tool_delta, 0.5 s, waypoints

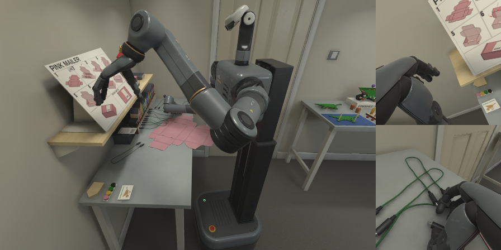R -113 740 1474, -25 88 40, 89 5 45, 15, tips 18 24 108, 26 66 109, 6 44 74, -13 40 66. L -216 220 550, 0 100 0, 99 0 16, 96, tips 17 13 122, 29 -106 123, 6 -107 125, -18 -107 121. Base. Camera 743, 0 51 86, 100 0 0

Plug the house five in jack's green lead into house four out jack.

R494499461500500500497t500503500i500500500m500500500r500500500 L500500500 B500500500
